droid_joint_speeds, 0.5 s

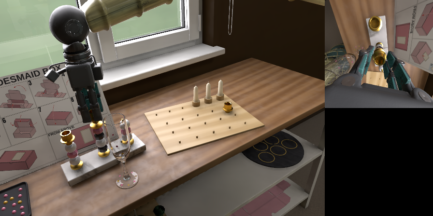R joints 102 14 76 88 102 79 -158, 758 123 944, 0 0 -100, 76 -65 0, 37. Torso joints 614. Camera 207 423 1286, 59 -62 -51, -75 -65 -8

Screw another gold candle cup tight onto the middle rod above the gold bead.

[0.01, 0.00, -0.01, 0.00, 0.01, -0.01, 0.20, 0.91, 0.000]
